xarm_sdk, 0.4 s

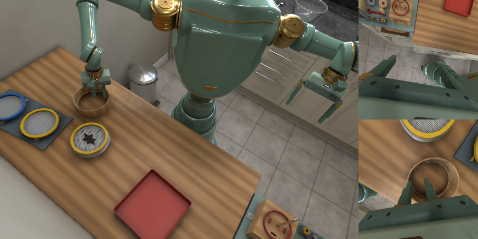R 241 -496 94, 14 0 -99, 35 -93 5, 30. L 367 288 322, 34 -21 -92, -55 -83 -2, 110. Base. Camera 849 -188 891, -55 6 -83, -7 99 12
right.set_servo_cartesian([240.8, -495.8, 94.4, 177.2, -7.3, 20.9])
right.set_gripper_position(233)
left.set_servo_cartesian([367.1, 288.3, 321.7, -179.1, -23.6, -34.0])
left.set_gripper_position(850)
base.move(0.0, 0.0, 0.0)

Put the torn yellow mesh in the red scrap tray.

right.set_servo_cartesian([331.4, -532.9, 93.4, 176.2, -21.7, 0.0])
left.set_servo_cartesian([367.2, 288.5, 321.6, -179.1, -23.6, -34.0])
